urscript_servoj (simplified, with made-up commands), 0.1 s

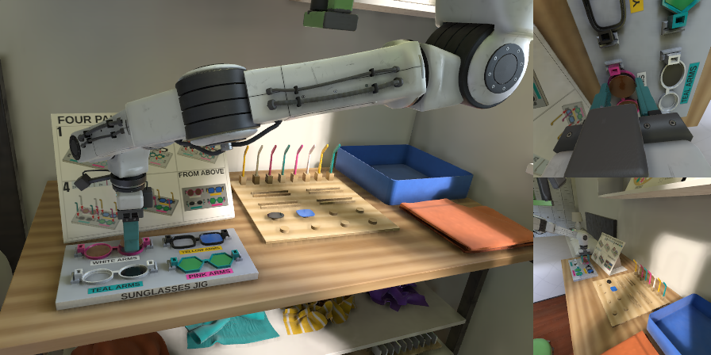R joints -96 80 111 61 -91 -66 116, 589 512 47, 0 0 -100, -99 -14 0, 46. Torso joints 460. Base. Camera -172 419 508, 90 -23 -37, -21 -97 9
servoj([-1.6833, 1.3946, 1.9456, 1.0602, -1.5907, -1.1580, 2.0215])
rq_move(131)
set_torso([0.460])
set_base([0.000, 0.000, 0.0000])

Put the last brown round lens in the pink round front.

servoj([-1.6805, 1.3802, 1.9415, 1.0394, -1.5964, -1.1569, 2.0356])
rq_move(144)
set_base([0.000, 0.000, -0.0001])
